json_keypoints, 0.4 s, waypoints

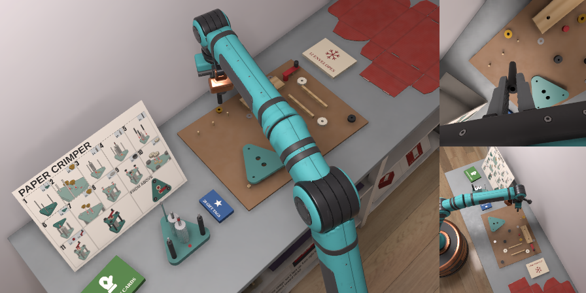R 867 94 209, 0 -1 -100, -16 -99 1, 13. Camera -152 376 1403, 55 -14 -82, -34 -94 -7
{"arm": {"points": [866.4, 94.5, 329.2, 869.6, 110.0, 209.1, 864.4, 77.5, 209.3]}}

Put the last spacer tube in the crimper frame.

{"arm": {"points": [751.8, 209.8, 364.8, 753.9, 219.1, 244.8, 749.8, 199.6, 244.9]}}
